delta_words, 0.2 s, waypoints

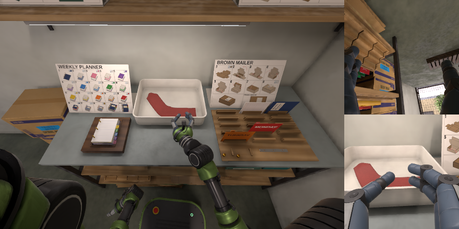R 55 568 423, 6 15 99, 99 -9 -5, 21, tips 0 -20 145, 12 18 147, -12 18 147. L -350 1062 89, -48 87 14, -52 -16 -84, 126, tips 0 75 145, 12 -74 147, -12 -74 147. Base. Head 6 53. Camera 1522, 0 80 61, 100 0 0

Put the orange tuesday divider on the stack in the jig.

R right 51 down 1 near 3 tipnear 9 cw 13 tipleft 9 close 1t500500500i500500500m500500500 B500500500 E500500
